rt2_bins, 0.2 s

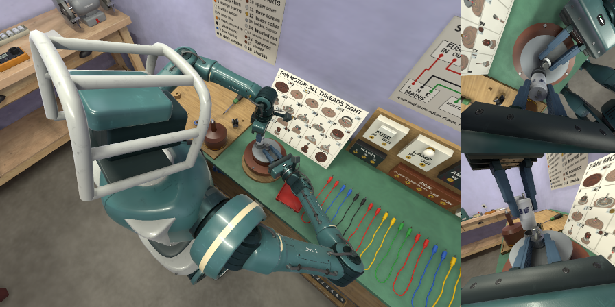R 449 -54 132, 29 95 -7, 96 -29 0, 25. L 449 -5 192, 0 0 -100, -95 -30 0, 32. Base. Camera -10 -288 928, 36 37 -85, 68 -74 -3

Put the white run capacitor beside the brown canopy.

0 128 128 128 128 128 128 219 130 147 137 128 128 147 205 128 128 128
